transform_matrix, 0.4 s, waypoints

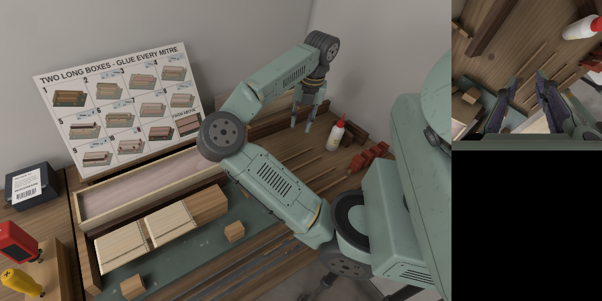R 354 -376 168, 0 1 -100, -100 6 0, 34. Base. Camera 414 300 693, 19 -67 -71, -96 -27 -1
matrix: -0.055 -0.998 0.003 0.354 -0.998 0.055 0.009 -0.376 -0.009 -0.002 -1.000 0.168; gripper: 0.034
base: 0.000 0.000 0.000

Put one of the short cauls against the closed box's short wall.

matrix: 0.365 -0.931 0.001 0.244 -0.931 -0.365 -0.003 -0.472 0.003 0.000 -1.000 0.202
